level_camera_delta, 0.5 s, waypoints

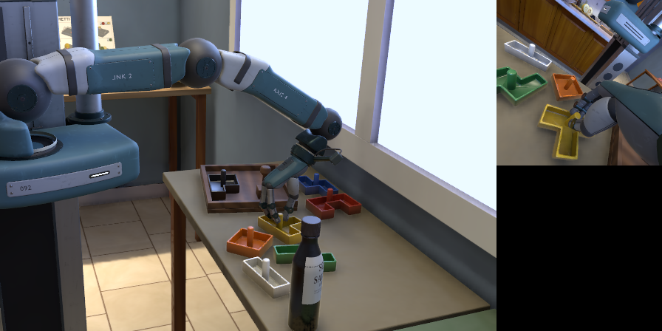R 96 602 1277, 4 99 -13, -96 0 -28, 6, tips 15 36 124, 24 56 125, 7 57 125. Base. Camera 647, 1 35 94, 100 -4 0

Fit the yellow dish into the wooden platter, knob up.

R509381518488531474494t501512497i499494498m499495498 B500500500
